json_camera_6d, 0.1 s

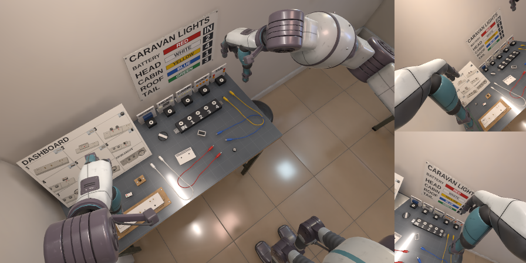R 124 -223 821, -2 41 91, -54 -77 34, 67, tips 22 -3 153, 21 114 155, 8 55 93. L -210 143 602, -10 40 91, 39 86 -33, 119, tips 21 14 152, 30 -130 154, 6 -130 154. Base. Camera 1911, 0 -40 -92
{"right": {"position": [0.124, -0.223, 0.821], "rotation": [-0.844, 0.483, -0.233, -0.536, -0.773, 0.340], "gripper": 0.067, "thumb": [0.022, -0.003, 0.153], "index": [0.021, 0.114, 0.155], "middle": [0.008, 0.055, 0.093]}, "left": {"position": [-0.210, 0.143, 0.602], "rotation": [0.915, -0.325, 0.238, 0.391, 0.858, -0.334], "gripper": 0.119, "thumb": [0.021, 0.014, 0.152], "index": [0.030, -0.130, 0.154], "middle": [0.006, -0.130, 0.154]}, "base": [0.000, 0.000, 0.000]}

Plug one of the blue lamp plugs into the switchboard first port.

{"right": {"position": [0.128, -0.208, 0.849], "rotation": [-0.833, 0.476, -0.282, -0.551, -0.759, 0.346], "gripper": 0.054, "thumb": [0.022, 0.007, 0.153], "index": [0.021, 0.105, 0.155], "middle": [0.008, 0.055, 0.093]}, "left": {"position": [-0.209, 0.125, 0.648], "rotation": [0.960, -0.111, 0.258, 0.193, 0.928, -0.320], "gripper": 0.119, "thumb": [0.021, 0.013, 0.152], "index": [0.030, -0.130, 0.154], "middle": [0.006, -0.130, 0.154]}, "base": [0.000, 0.000, 0.000]}
